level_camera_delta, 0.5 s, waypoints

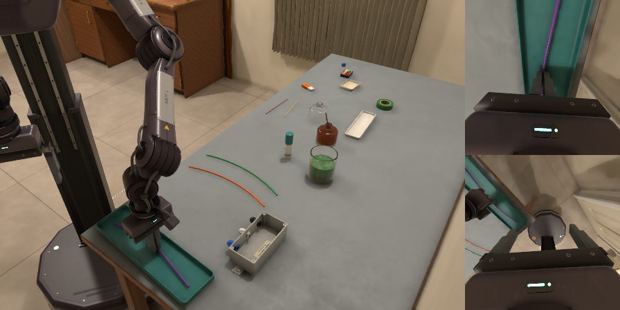R -436 500 564, 0 100 0, -96 0 -29, 110. L -207 732 584, 0 100 0, -69 0 -72, 3. Camera 751, -1 61 79, 100 2 0

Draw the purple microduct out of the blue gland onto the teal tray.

R500500500500500500500 L500503500500500500520
